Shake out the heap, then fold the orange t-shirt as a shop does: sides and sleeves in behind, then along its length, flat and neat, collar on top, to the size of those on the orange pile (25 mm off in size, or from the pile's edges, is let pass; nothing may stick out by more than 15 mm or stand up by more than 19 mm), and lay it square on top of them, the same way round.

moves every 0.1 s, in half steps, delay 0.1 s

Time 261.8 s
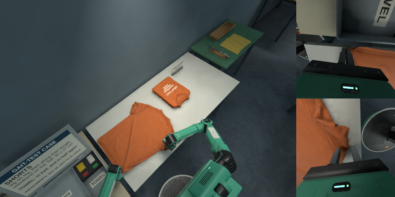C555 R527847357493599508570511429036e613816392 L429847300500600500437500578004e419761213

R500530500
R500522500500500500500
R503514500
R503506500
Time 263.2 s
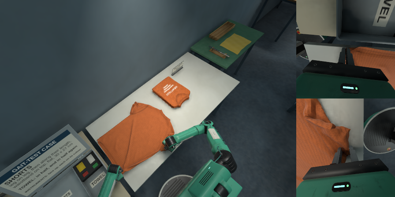C555 R527855358493599508570511429016e614819390 L429847300500600500437500578004e419761213

R503502500500500500497
R501502501
R501502501500500500494
R501502499500500500494
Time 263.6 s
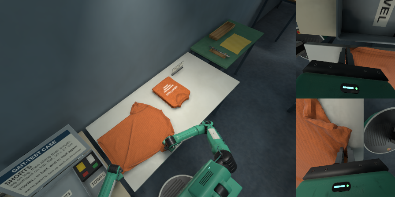C555 R527855358493599508570511429005e614819390 L429847300500600500437500578004e419761213

hold
hold
R503504500
hold
R503502500
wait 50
R503500500
R503494500 L501496501
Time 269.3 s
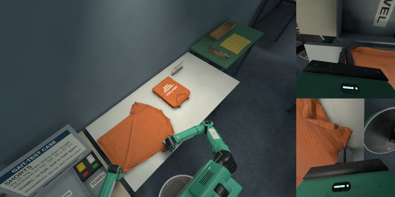C555 R527855358493599508570511429004e614819390 L429847300500600500437500578004e419761213

R503490500
R501484499
R501480499 L501496499
R500478500 L501494501
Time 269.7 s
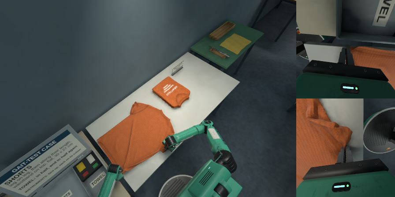C555 R527852358493599508570510429004e614818391 L429846300500600500438500578004e419761213

R501476501
R500472503500498500500 L500496503
R497470503 L499494501
R496468504499498499500 L497492503
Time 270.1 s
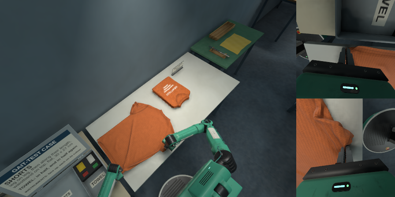C555 R526847358493599508571510430004e612816392 L428845301500600500438500578004e419761214

R492466506499496499500 L496494504
R488464510499496499500 L496494504
R488464513499496499500 L495492506
R486464515500496500500e482464519 L495492509
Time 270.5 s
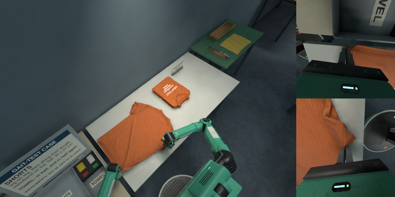C555 R524839361494600506573509432004e608813394 L427844302500600500437500578004e419760214

R485464516500496500500e481448526 L495492509
R482462519497494497500e480444525 L493492510
R480464519496492496500e480446522 L493494510
R477462522496492496500e477442522 L492494512
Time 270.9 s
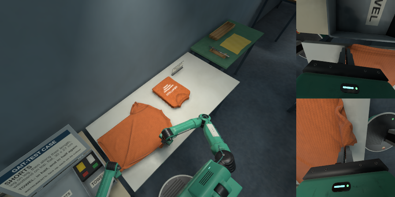C555 R519831365496600505576506435004e604801399 L425843304500600500438500578004e419760216

R475462524496492496500e478442521 L489492512
R473466527497492497500e479446516 L489492512
R473470529497492497500e478450512 L489494512
R472480531496492496500e473466505 L488496513
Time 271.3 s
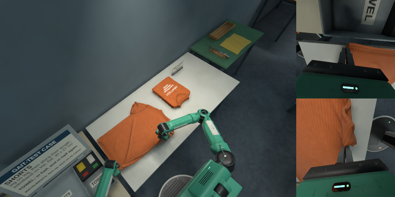C555 R513824371498600502580502440004e599789403 L422842307500600500438500578004e419760219

R469488534497490497500 L489496515
R466494534499490499500 L488498516
R466498534500490500500 L486500515
R466500537500490500500 L486502515
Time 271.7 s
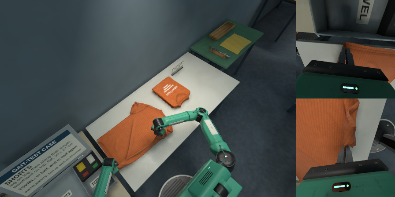C555 R505823378500600500584499446004e594786403 L419842311500600500438500578004e418760222

R463500537500490500500 L488502516
R463500537501490501500 L486502515
R466502537501490501500 L488502513
R469504534500492503500 L491504513
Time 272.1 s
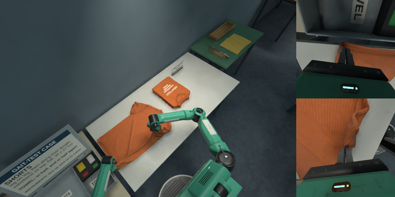C555 R497823387501600500588499453004e588784402 L416843314500600500437500578004e418761226

R470506532500492503500 L492504512
R472512531500492500500 L492504509
R474520528500494500500 L493506507
R474528525501494501500 L493508507
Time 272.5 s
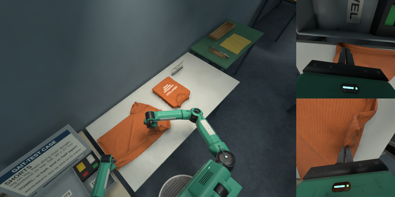C555 R490826394500600499591499458004e583784401 L413845316500600500437500578004e419762228

R477534525501494501500 L496508507
R478536524501494501500 L496506507
R481536521501494501500 L497506506
R485532519500494500500 L496506504
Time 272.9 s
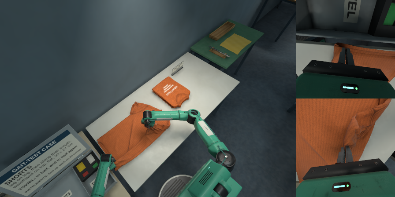C555 R485834399500600500593500462004e578787399 L412847318500600500438500578004e419763230

R485530516500494500500 L496506504
R486528515 L497504503
R489526512501498501500 L500504503
R491526510501498501500 L500504503
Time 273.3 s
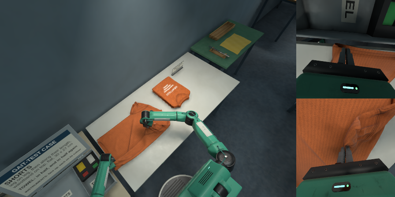C555 R481841403500600500594500465004e575789397 L411849319500600500437500578004e419764232

R492524509 L499504504
R495524509500498500500 L497504503
R496522507 L499504501
R495518506501498501500 L500502500
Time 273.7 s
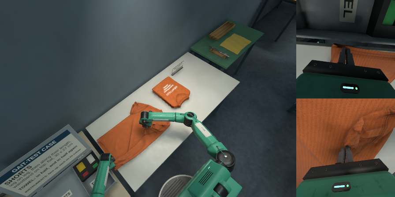C555 R479847405500600500594499466004e572791395 L410850320500600500437500578004e419765233

R496514504501498501500 L501500501
R500512503 L501500501
R500510503 L501500501
R500506503
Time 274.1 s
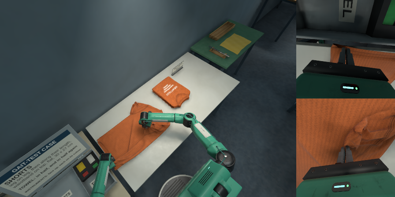C555 R478850406500600500594500467004e571792394 L410851320500600500437500578004e419765233

R500502500
L501498499
hold
hold
hold
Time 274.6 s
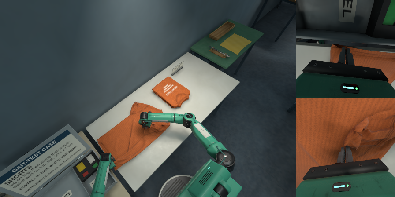C555 R478851406500600500594500467004e571792394 L410851320500600500438500578004e419765233

R503498500500498500518 L503498500500500500520
hold
hold
hold
